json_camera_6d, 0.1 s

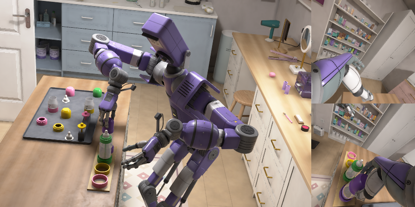R -220 87 1933, -10 88 46, -40 39 -83, 53, tips 15 10 125, 25 77 125, 6 79 125, -10 42 56. L -113 200 1550, -94 31 10, -6 -47 88, 80, tips 15 1 124, 24 -94 125, 6 -94 125, -10 -41 66. Base. Camera 1155, 10 -88 -46
{"right": {"position": [-0.220, 0.087, 1.933], "rotation": [0.909, 0.269, -0.318, -0.404, 0.387, -0.829], "gripper": 0.053, "thumb": [0.015, 0.010, 0.125], "index": [0.025, 0.077, 0.125], "middle": [0.006, 0.079, 0.125], "ring": [-0.010, 0.042, 0.056]}, "left": {"position": [-0.113, 0.200, 1.550], "rotation": [-0.324, -0.827, -0.460, -0.057, -0.468, 0.882], "gripper": 0.080, "thumb": [0.015, 0.001, 0.124], "index": [0.024, -0.094, 0.125], "middle": [0.006, -0.094, 0.125], "ring": [-0.010, -0.041, 0.066]}, "base": [0.000, 0.000, 0.000]}

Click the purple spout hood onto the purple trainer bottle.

{"right": {"position": [-0.223, 0.052, 1.921], "rotation": [0.909, 0.270, -0.318, -0.405, 0.386, -0.829], "gripper": 0.064, "thumb": [0.015, 0.007, 0.123], "index": [0.024, 0.086, 0.125], "middle": [0.006, 0.087, 0.125], "ring": [-0.010, 0.042, 0.060]}, "left": {"position": [-0.112, 0.201, 1.550], "rotation": [-0.324, -0.827, -0.459, -0.057, -0.468, 0.882], "gripper": 0.080, "thumb": [0.015, 0.001, 0.124], "index": [0.024, -0.095, 0.126], "middle": [0.006, -0.094, 0.125], "ring": [-0.010, -0.040, 0.066]}, "base": [0.000, 0.000, 0.000]}
